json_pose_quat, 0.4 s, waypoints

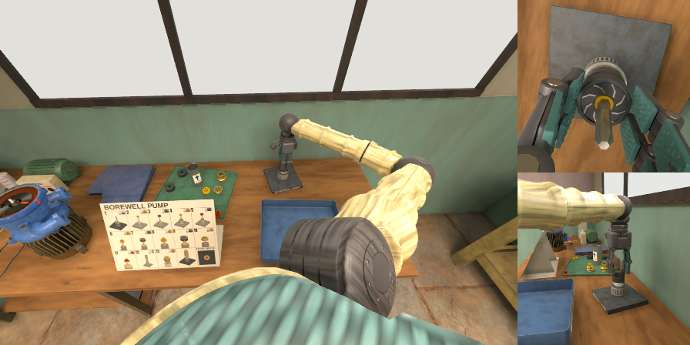R 429 -786 135, 0 0 -100, 65 -76 0, 48. Base. Head -55 45. Camera 97 -84 848, 40 -57 -72, -82 -57 -1
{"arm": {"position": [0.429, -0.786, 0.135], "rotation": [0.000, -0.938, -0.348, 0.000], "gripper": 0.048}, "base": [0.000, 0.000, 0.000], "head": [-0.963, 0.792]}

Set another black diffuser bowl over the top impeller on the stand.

{"arm": {"position": [0.430, -0.787, 0.135], "rotation": [0.001, -0.938, -0.348, 0.000], "gripper": 0.061}, "head": [-0.961, 0.792]}
